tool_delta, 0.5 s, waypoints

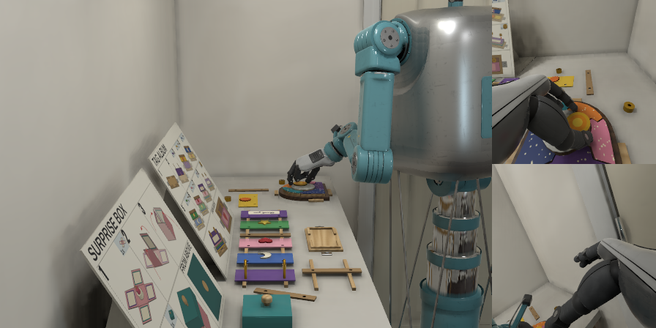R 393 324 1967, -89 35 -29, -38 -24 89, 96, tips 15 -12 123, 21 106 124, 4 106 125. L 156 515 1893, -24 82 53, 92 2 38, 26, tips 16 -18 124, 16 -75 126, 6 -44 63. Base. Camera 552, 0 24 97, 100 2 0

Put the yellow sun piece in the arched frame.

R500500500 L508501488500500500508t498507500i499497500m500501511 B500500500
